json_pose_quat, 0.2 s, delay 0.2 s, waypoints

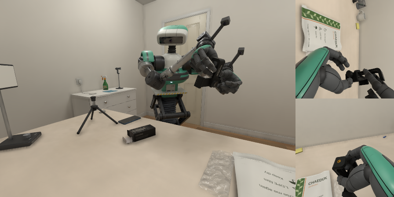R 711 -91 1071, 66 13 -74, 29 -95 9, 23, tips 16 28 124, 24 67 125, 6 65 125, -10 43 56, -22 42 50. L 668 -29 1034, 41 -91 3, -73 -31 61, 27, tips 15 -26 124, 24 -68 125, 6 -68 125, -10 -40 63, -21 -39 56. Camera 1100 -379 1077, -97 16 -20, 17 98 -3
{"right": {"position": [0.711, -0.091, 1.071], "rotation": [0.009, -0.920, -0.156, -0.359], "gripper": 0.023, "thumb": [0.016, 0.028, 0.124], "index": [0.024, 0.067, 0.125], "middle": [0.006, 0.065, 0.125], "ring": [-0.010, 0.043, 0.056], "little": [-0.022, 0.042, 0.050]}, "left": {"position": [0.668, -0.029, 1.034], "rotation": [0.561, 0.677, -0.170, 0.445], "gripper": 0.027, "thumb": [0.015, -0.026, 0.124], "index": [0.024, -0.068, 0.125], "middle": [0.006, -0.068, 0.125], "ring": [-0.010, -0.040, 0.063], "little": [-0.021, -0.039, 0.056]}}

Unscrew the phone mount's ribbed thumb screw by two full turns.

{"right": {"position": [0.711, -0.090, 1.070], "gripper": 0.008, "thumb": [0.018, 0.054, 0.115], "index": [0.022, 0.050, 0.119], "middle": [0.006, 0.054, 0.121], "ring": [-0.010, 0.042, 0.056], "little": [-0.021, 0.041, 0.051]}, "left": {"position": [0.668, -0.027, 1.035], "rotation": [0.295, 0.523, -0.458, 0.655], "gripper": 0.028, "thumb": [0.015, -0.027, 0.124], "ring": [-0.010, -0.040, 0.066], "little": [-0.021, -0.040, 0.059]}}
